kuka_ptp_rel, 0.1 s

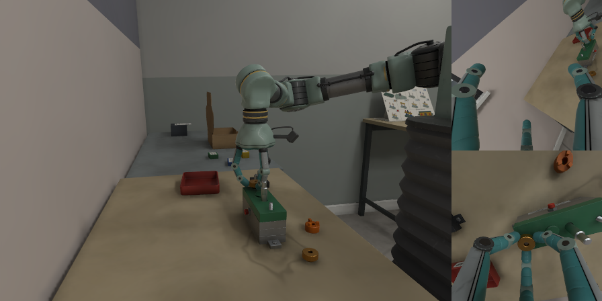R joints 73 39 -71 96 -146 124 150, 521 -216 89, 0 0 -100, 76 65 0, 26, tips 0 -22 147, 18 10 147, -19 10 146. L joints -20 61 41 138 -97 44 -124, 417 309 325, 79 -61 -11, -61 -76 -21, 142, tips 0 82 147, 71 -41 147, -71 -41 147. Torso joints 422. Base. Camera 725 465 337, -18 -96 -23, -98 19 -2

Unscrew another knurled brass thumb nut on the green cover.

R: PTP_REL {A1 0.98, A2 0.17, A3 -1.45, A4 -0.03, A5 1.47, A6 -1.23, A7 -6.48}
R: GRIP(9.0)
R: SET_thumb({thumb_x 0.0, thumb_y 4.8, thumb_z -3.2})
R: SET_index({index_x -5.5, index_y -3.2, index_z -4.8})
R: SET_middle({middle_x 5.3, middle_y -3.4, middle_z -4.5})
